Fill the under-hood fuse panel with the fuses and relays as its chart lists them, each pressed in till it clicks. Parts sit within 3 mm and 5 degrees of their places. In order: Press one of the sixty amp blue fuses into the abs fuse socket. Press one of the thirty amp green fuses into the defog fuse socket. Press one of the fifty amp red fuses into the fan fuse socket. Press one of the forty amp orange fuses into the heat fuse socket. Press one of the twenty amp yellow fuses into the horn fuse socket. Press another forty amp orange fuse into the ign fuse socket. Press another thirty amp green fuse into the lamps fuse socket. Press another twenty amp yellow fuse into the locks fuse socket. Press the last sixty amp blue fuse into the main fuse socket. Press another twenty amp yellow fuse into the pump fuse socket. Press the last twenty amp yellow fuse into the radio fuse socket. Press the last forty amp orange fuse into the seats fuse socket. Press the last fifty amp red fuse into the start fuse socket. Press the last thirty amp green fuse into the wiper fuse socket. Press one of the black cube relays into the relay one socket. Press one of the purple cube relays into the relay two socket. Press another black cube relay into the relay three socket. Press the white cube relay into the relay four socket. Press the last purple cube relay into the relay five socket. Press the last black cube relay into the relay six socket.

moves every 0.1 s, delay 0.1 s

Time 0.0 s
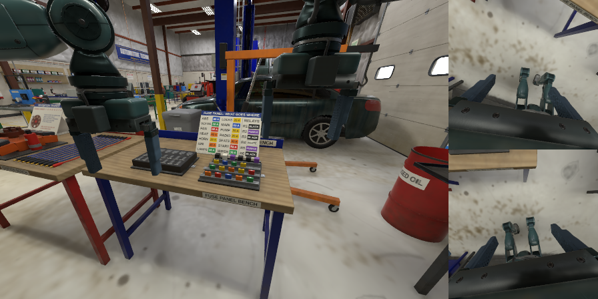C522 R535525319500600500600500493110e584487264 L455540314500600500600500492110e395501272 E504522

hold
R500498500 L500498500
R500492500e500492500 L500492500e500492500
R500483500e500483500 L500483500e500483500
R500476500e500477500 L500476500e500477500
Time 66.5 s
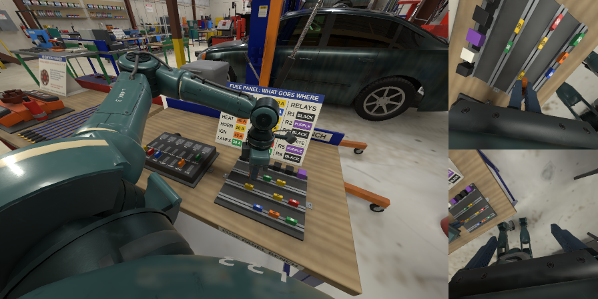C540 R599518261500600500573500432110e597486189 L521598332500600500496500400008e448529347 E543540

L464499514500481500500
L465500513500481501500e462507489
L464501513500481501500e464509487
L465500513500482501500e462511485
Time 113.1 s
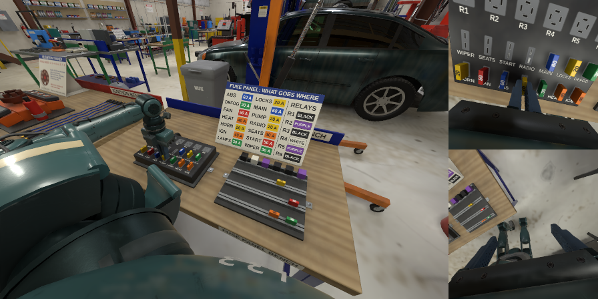C540 R599518261500600500573500432110e597486189 L442609365500600500591500458008e394560306 E543540

L500509500
L500510500
hold
L500504500
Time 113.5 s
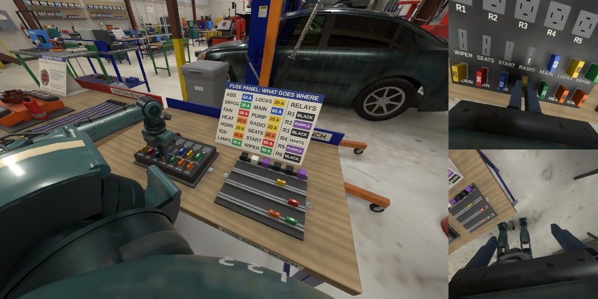C540 R599518261500600500573500432110e597486189 L442610365500600500591500458008e394560306 E543540

L500502500
L500499500
hold
L500498500
hold
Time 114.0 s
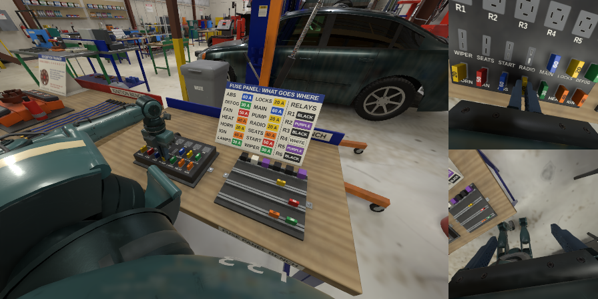C540 R599518261500600500573500432110e597486189 L442610365500600500591500458008e394559306 E543540

hold
L500500500
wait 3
L500500500500500500510
hold
hold
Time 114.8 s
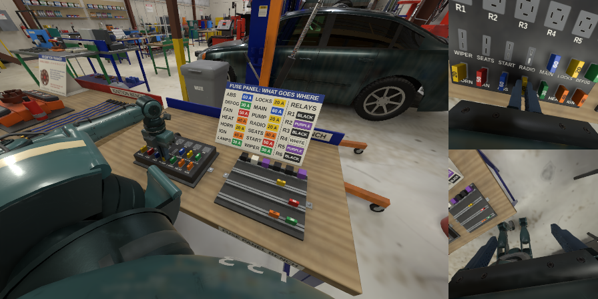C540 R599518261500600500573500432110e597486189 L442610365500600500591500458017e394559306 E543540

hold
L500498500
L500495500
L501491500
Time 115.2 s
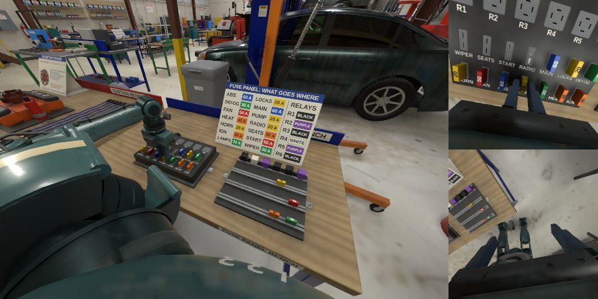C540 R599518261500600500573500432110e597486189 L442609365500600500591500458018e394559306 E543540

L501487499500501500500
L503485499500505500500
L508486498500510500500
L517489496500515500504
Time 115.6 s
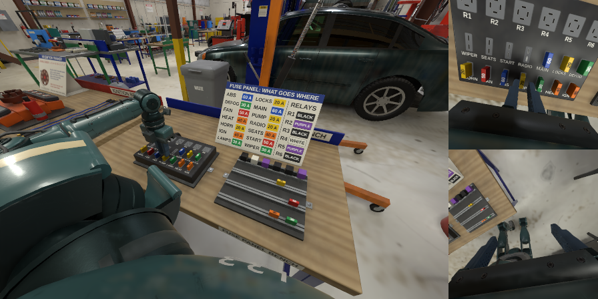C540 R599518261500600500573500432110e597486189 L443603364500600500587500451018e395558307 E543540

L529494493500517500500e507493515
L540498490500518500500e511491521
L549500488500519500500e514486526
L555500487500519500500e521479533
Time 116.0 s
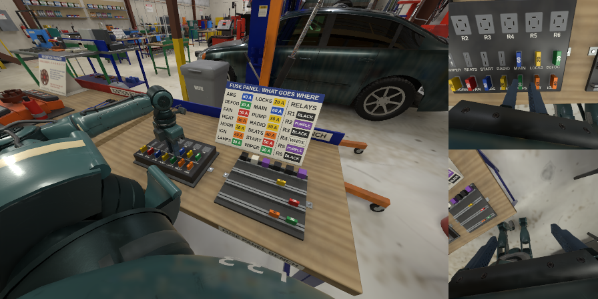C540 R599517261500600500573500432110e597486189 L459601360500600501572500430022e399554315 E543540

L557501486499518500500
L557500486499518499500
L557500486500519499500
L557500486500519499500
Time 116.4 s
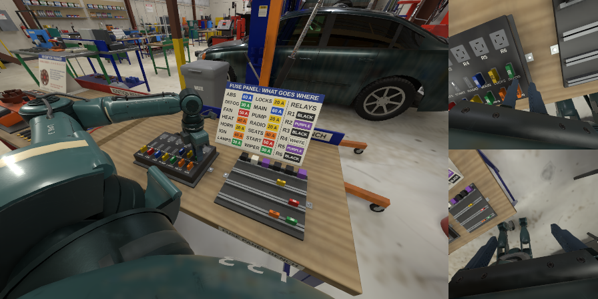C540 R599517261500600500573500432110e597486189 L483602354500600500550500413022e412543331 E543540

L557500486500518499500e549473532
L557500486500518499500e551473528
L557500487500518499500
L558500486500519500500
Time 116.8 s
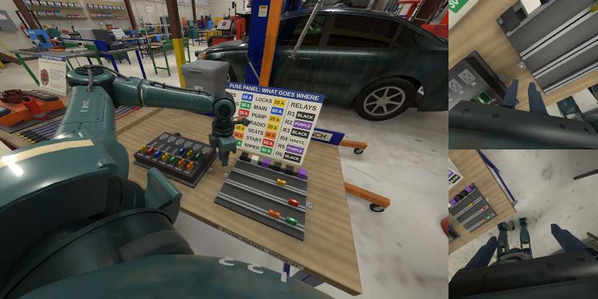C540 R599518261500600500573500432110e597486189 L506602348500600500526500403022e433532343 E543540

L558500486500519499500
L558500486499518499500
L557500487499518499500e558493506
L556502487500518499500e558494501
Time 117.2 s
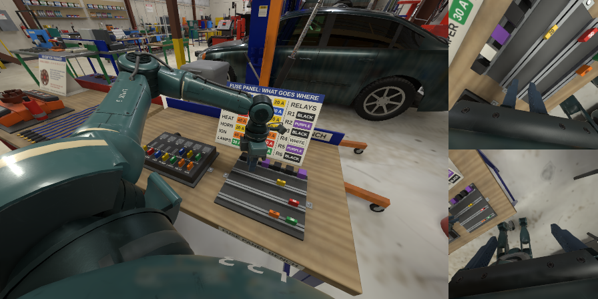C540 R599518261500600500573500432110e597486189 L531602342499600499499499400022e459528348 E543540

L552505488501519499500
L545508489500519499500
L533511492500518500500
L521513495500516500500
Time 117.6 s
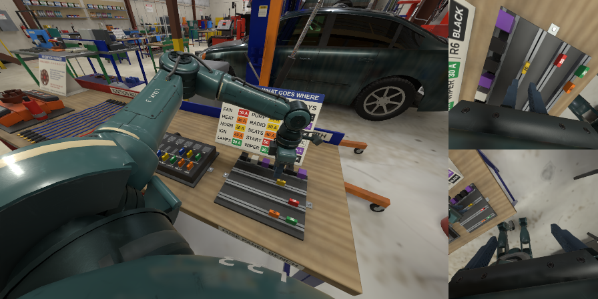C540 R599517261500600500573500432110e597486189 L549605337499600500472500404022e478529346 E543540

L511514498500514499500
L504512500500510499500
L501509500
L500505500
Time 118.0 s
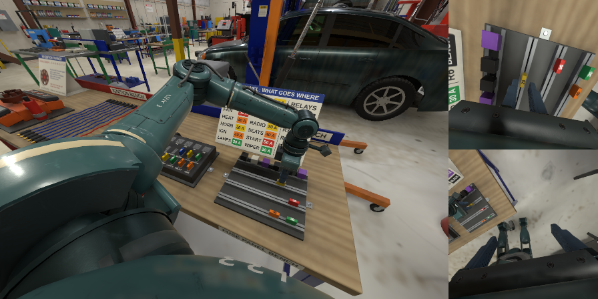C540 R599517261500600500573500432110e597486189 L552610336500600500458500409022e481533346 E543540

hold
hold
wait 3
L500506500
L501511500500500500494
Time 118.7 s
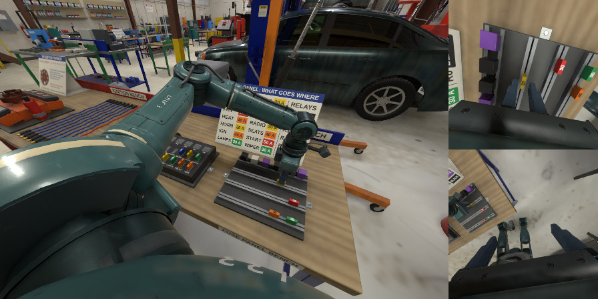C540 R599517261500600500573500432110e597486189 L552611336500600500458500409022e481533346 E543540

L500513500
L500511501
L500507500e501501500
L500503500e503497499
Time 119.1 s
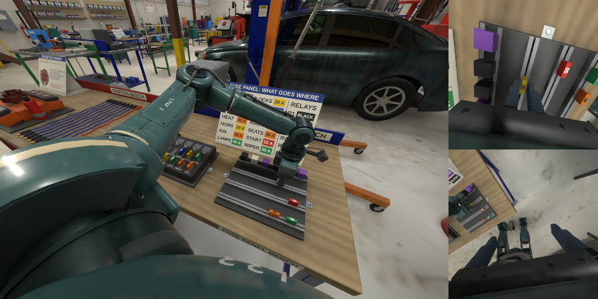C540 R599517261500600500573500432110e597486189 L552616336500600500458500409016e482535346 E543540

Le502497499
L500500500500500500484
hold
hold
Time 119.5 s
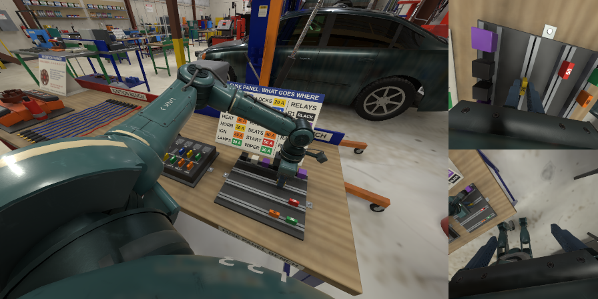C540 R599517261500600500573500432110e597486189 L552616336500600500458500409010e483534346 E543540

hold
hold
hold
L500496500
L500491500
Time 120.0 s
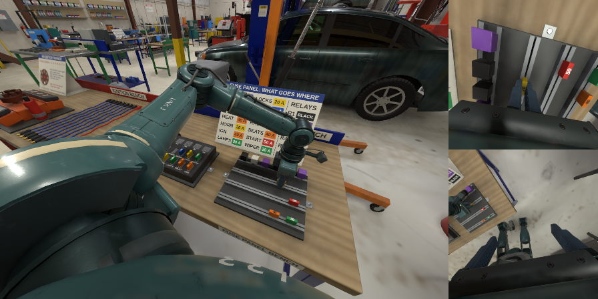C540 R599517261500600500573500432110e597486189 L552615336500600500458500409008e483534346 E543540

L500484500500499500500
L499479501500497500500
L495475502500492500500
L488473505500487500500
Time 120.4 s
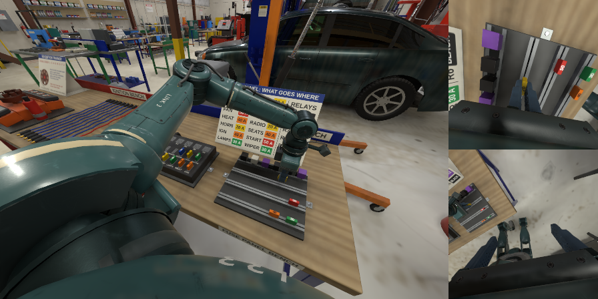C540 R599517261500600500573500432110e597486189 L551607337500600500463500407008e480531346 E543540

L477475509500484500500
L466479513500483500500e464488503
L457486516500482500500e456491502
L452492518500483501500e451496500
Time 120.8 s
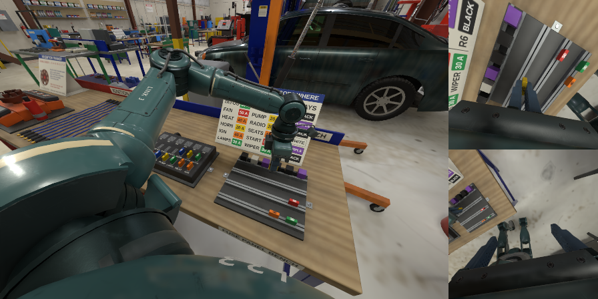C540 R599518261500600500573500432110e597486189 L538598342501600500487501401008e465526347 E543540

L449498519499483501500
L449500520499483501500
L449500520500482501500
L449500520501482500500
